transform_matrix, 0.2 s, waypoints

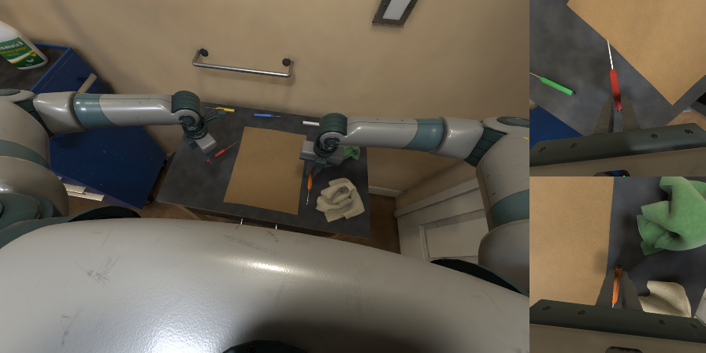R 463 -119 793, 0 0 -100, -6 -100 0, 14. L 449 268 823, 1 0 -100, -66 -75 -1, 15. Base. Camera 114 10 1471, 41 6 -91, 15 -99 0
right matrix: 0.998 -0.057 0.000 0.463 -0.057 -0.998 0.001 -0.119 0.000 -0.001 -1.000 0.793; gripper: 0.014
left matrix: 0.748 -0.664 0.006 0.449 -0.664 -0.748 0.005 0.268 0.001 -0.007 -1.000 0.823; gripper: 0.015
base: 0.000 0.000 0.000

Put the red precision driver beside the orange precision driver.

right matrix: 0.998 -0.057 -0.001 0.463 -0.057 -0.998 0.001 -0.119 -0.001 -0.001 -1.000 0.803; gripper: 0.009
left matrix: 0.601 -0.799 0.005 0.433 -0.799 -0.601 0.003 0.236 0.001 -0.006 -1.000 0.824; gripper: 0.009
